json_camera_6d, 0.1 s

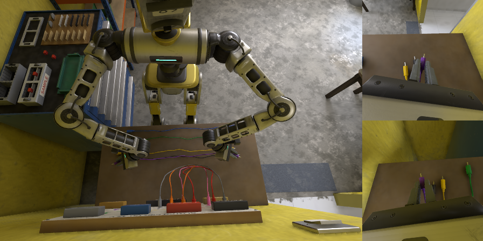R -303 203 868, -68 42 60, -24 -90 35, 12. L 264 170 882, 68 44 59, -28 89 -35, 12. Base. Camera 952, 0 -36 -93
{"right": {"position": [-0.303, 0.203, 0.868], "rotation": [-0.688, -0.094, -0.719, -0.245, -0.903, 0.353], "gripper": 0.012}, "left": {"position": [0.264, 0.170, 0.882], "rotation": [0.681, -0.067, -0.729, -0.282, 0.895, -0.346], "gripper": 0.012}, "base": [0.000, 0.000, 0.000]}

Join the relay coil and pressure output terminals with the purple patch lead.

{"right": {"position": [-0.306, 0.164, 0.853], "rotation": [-0.679, -0.061, -0.732, -0.295, -0.890, 0.347], "gripper": 0.000}, "left": {"position": [0.247, 0.132, 0.869], "rotation": [0.672, -0.040, -0.740, -0.324, 0.882, -0.342], "gripper": 0.000}, "base": [0.000, 0.000, 0.000]}
